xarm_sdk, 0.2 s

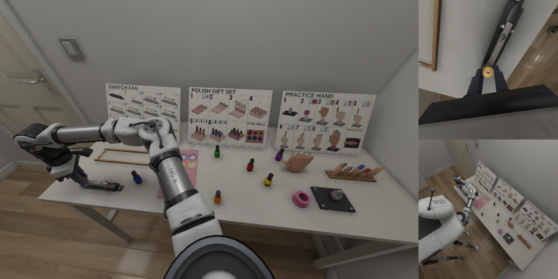R 482 564 52, 0 0 -100, -78 -62 0, 24. Base. Camera 252 13 546, 73 11 -67, 15 -99 0
arm.set_servo_cartesian([482.0, 564.1, 51.6, -179.9, 0.1, -51.5])
arm.set_gripper_position(185)
base.move(0.0, 0.0, 0.0)

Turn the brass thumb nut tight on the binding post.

arm.set_servo_cartesian([482.0, 564.2, 49.6, -180.1, -0.3, -62.1])
arm.set_gripper_position(0)
base.move(0.0, -0.1, 0.0)
